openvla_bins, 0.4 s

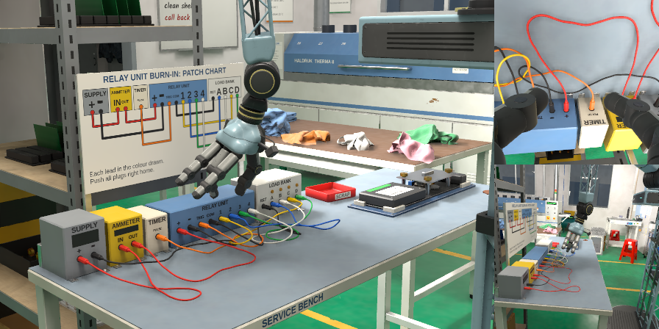R -45 56 1545, -28 90 33, -71 4 -70, 59, tips 0 -42 176, 30 122 159, 0 40 178, -30 125 157. Base. Camera 571, -1 -98 -21

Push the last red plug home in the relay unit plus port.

done
